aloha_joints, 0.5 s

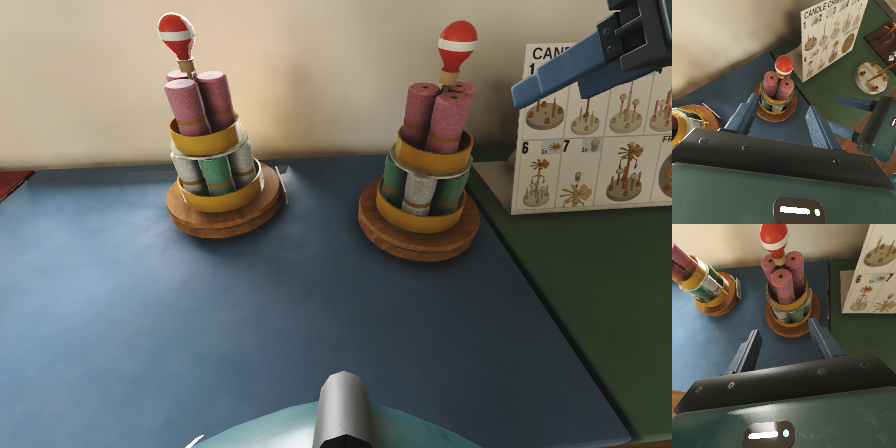R joints 117 64 -68 131 -84 87 52, 386 -188 303, 67 25 -70, 34 -94 -1, 66. L joints 130 19 -77 89 -79 78 40, 435 -53 411, 54 -46 -71, -65 -76 0, 66. Torso joints 260. Base. Head 1 43. Camera 112 2 393, 73 2 -68, 2 -100 0
[2.268, 0.327, -1.341, 1.553, -1.373, 1.370, 0.698, 0.60, 2.049, 1.120, -1.182, 2.283, -1.473, 1.518, 0.900, 0.60, 0.260, 0.000, 0.000, 0.000, 0.022, 0.752]

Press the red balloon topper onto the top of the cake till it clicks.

done
